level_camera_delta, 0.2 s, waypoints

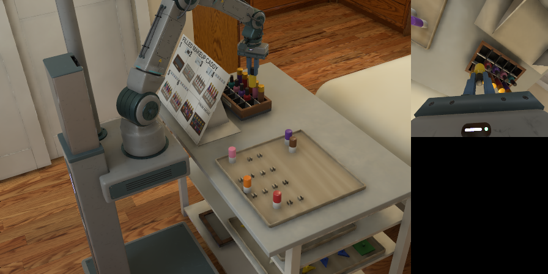R 134 967 1754, -1 100 0, -90 -1 43, 15. Camera 1161, -3 59 81, 100 5 0

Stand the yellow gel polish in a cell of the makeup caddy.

R501521499500500500485
